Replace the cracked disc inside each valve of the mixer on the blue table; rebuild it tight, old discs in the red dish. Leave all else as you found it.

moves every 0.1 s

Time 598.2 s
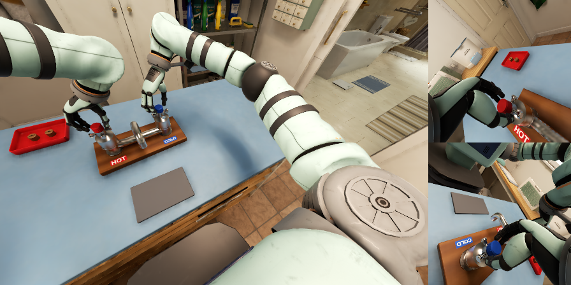C552 R464582344500600500449500414034t513516605i520562605m505563605e537547331 L426582319500600500597500524034t513484605i520437605m505437605e425510260

hold
Ri500495500m500495500 Lt500494500i500505500m500505500
Rt500505500i500495500m500495500 Lt500495500i500505500m500506500
Ri500494500m500495500 Lt500495500i500505500m500506500
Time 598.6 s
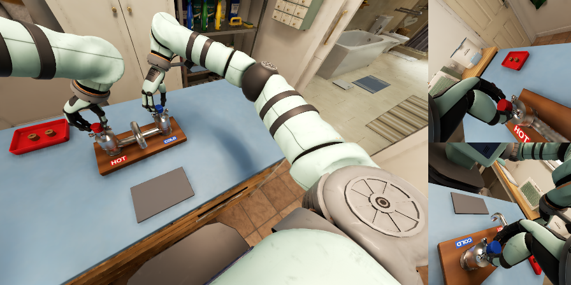C552 R464582344500600500449500414023t513522605i520557606m505557606e537547331 L426582319500600500597500524023t513478605i520443605m505442606e425510260

Rt500502500i500499500m500499500 Lt499500500i500503500m500500499
Rt500505499i499497499m500498499 Lt500494498i500502499m500503498
Rt501511497i499495498m500495498 Lt501488496i500504498m499505497
Rt501515496i499492498m499493497 Lt501486496i499505498m499507498
Rt501514496i499492498 Lt501490497i499504499m500506498
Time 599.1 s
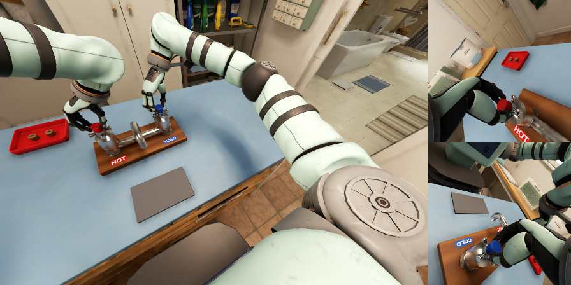C552 R464582344500600500449500414019t513524604i520556606m505556605e537547331 L426582319500600499597500524020t513476604i520444605m505444605e425510260

R501498498500509500500t501514496i499491498m500492497e505508501 L500498498501509500500
R501498498500526500500 L500498498501526500500
R500498498500540500500 L500498499500540500500
R501498499501548500500 L500498499500548500500t500488497i500505499
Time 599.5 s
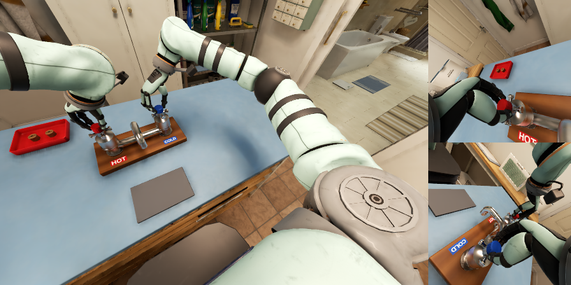C552 R464582344501600500417501444019t512524604i521556606m506555605e546550333 L426582319500600499598500479020t514477604i519445605m506444605e417510255

R501498499501552500500 L500498498501551500500t500487497m500506498
R500498498500553500500e529489500 L500498498501552500500t500486496i499506499m500507498
R500498498500553501500 L500498499500553500500
R500498499500553501500 L499498499500552499500t499486496i499506498
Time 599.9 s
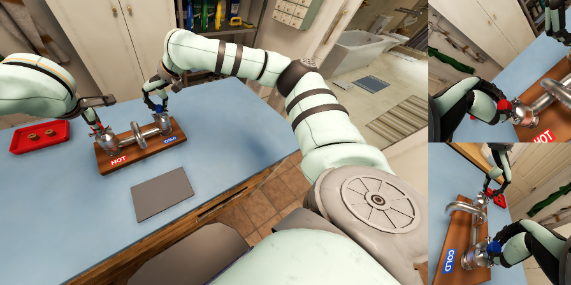C552 R464582344501600500402501522019t512524604i521555606m506555605e559545333 L427582319499600500553500415019t514476604i519445605m506444605e397518243

R500498498500553500500 L499498499500552499500
R500498498500553500500 L499499499500553500500
R500498499500553501500t503515496 L499499499500553499500
R501498499500553500500 L499498499500552499500
